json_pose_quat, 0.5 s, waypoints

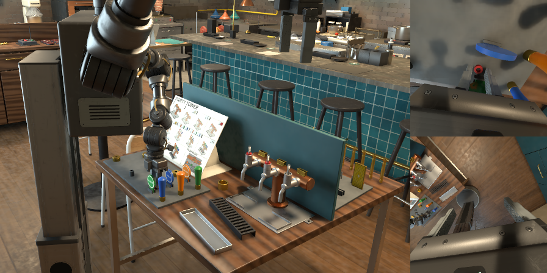R 436 -340 690, 0 0 -100, 0 -100 0, 110. L 175 379 34, 0 0 -100, 47 -88 0, 28. Base. Camera 140 -1113 817, 14 92 -36, 99 -15 2
{"right": {"position": [0.436, -0.340, 0.690], "rotation": [0.000, -1.000, 0.000, 0.000], "gripper": 0.110}, "left": {"position": [0.175, 0.379, 0.034], "rotation": [0.001, -0.970, -0.243, -0.002], "gripper": 0.028}, "base": [0.000, 0.000, 0.000]}

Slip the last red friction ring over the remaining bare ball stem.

{"left": {"position": [0.175, 0.379, 0.027], "rotation": [0.001, -0.970, -0.244, -0.003], "gripper": 0.015}}
